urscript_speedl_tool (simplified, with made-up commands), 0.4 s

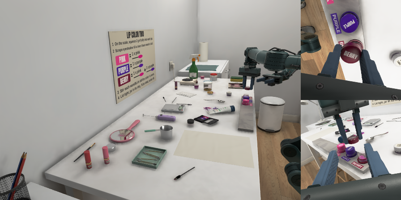R 696 350 1287, -89 1 -45, -45 2 89, 46. L 580 367 1229, 0 100 0, -66 0 75, 33. Base. Camera 458, -2 32 95, 100 5 0

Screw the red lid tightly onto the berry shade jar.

right: speedl(in_tool([0.000, 0.003, -0.004, -0.01, 0.00, 0.00]), a=5)
right: rq_move(149)
left: speedl(in_tool([-0.063, 0.028, 0.017, 0.02, 0.01, -0.14]), a=5)
left: rq_move(252)
set_base([0.000, 0.000, 0.000])
